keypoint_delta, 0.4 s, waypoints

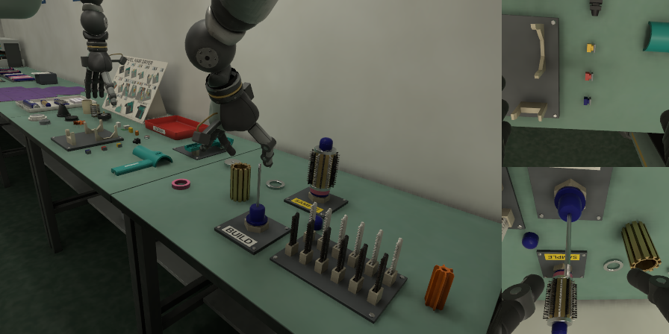R 4 226 620, 27 88 39, -81 0 58, 71, tips 0 -45 144, 23 100 132, 0 44 146, -23 103 129. L -489 221 1117, 0 100 0, 71 0 -70, 126, tips 0 76 145, 23 -74 147, 0 -74 147, -23 -74 147. Base. Camera 404, 2 38 93, 100 -4 0

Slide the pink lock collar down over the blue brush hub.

R433463567504501493500501502t500500500i500503497m500500500r500500500 L500501501500499500500499500 B500500500
